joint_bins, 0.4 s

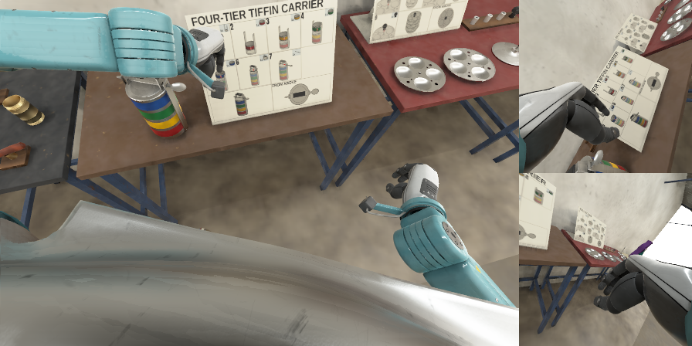R joints -6 40 -34 136 -29 -77 82, 386 -240 132, 41 3 -91, 82 -45 35, 13, tips 15 33 124, 21 61 125, 5 60 125. L joints 84 56 -89 134 30 -81 77, 469 197 271, 24 7 -97, -97 8 -23, 17, tips 15 -24 125, 15 -69 126, 6 -44 74. Torso joints 383. Base. Camera 104 14 618, 43 10 -90, 23 -97 0

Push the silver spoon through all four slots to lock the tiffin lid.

done
